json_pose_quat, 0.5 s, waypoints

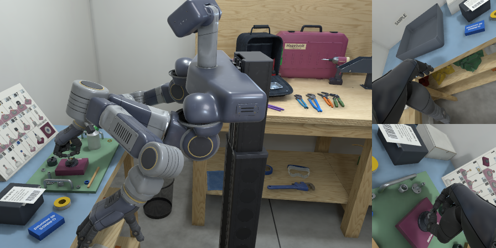R 548 -133 82, 7 -12 -99, 95 30 3, 2, tips 17 34 106, 18 58 108, 6 44 67, -10 42 60, -22 41 54. L 296 407 183, 0 0 -100, -100 0 0, 96, tips 15 12 123, 21 -106 124, 4 -106 125, -13 -107 122, -28 -104 102. Base. Camera 180 924 699, -8 -90 -42, -100 9 1
{"right": {"position": [0.548, -0.133, 0.082], "rotation": [0.064, 0.592, 0.802, -0.030], "gripper": 0.002, "thumb": [0.017, 0.034, 0.106], "index": [0.018, 0.058, 0.108], "middle": [0.006, 0.044, 0.067], "ring": [-0.010, 0.042, 0.060], "little": [-0.022, 0.041, 0.054]}, "left": {"position": [0.296, 0.407, 0.183], "rotation": [0.000, 0.707, -0.707, -0.001], "gripper": 0.096, "thumb": [0.015, 0.012, 0.123], "index": [0.021, -0.106, 0.124], "middle": [0.004, -0.106, 0.125], "ring": [-0.013, -0.107, 0.122], "little": [-0.028, -0.104, 0.102]}, "base": [0.000, 0.000, 0.000]}

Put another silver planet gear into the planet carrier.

{"right": {"position": [0.558, -0.162, 0.072], "rotation": [0.065, 0.538, 0.840, -0.026], "gripper": 0.000, "thumb": [0.017, 0.035, 0.106], "index": [0.019, 0.056, 0.106], "middle": [0.006, 0.045, 0.066], "little": [-0.021, 0.040, 0.054]}}
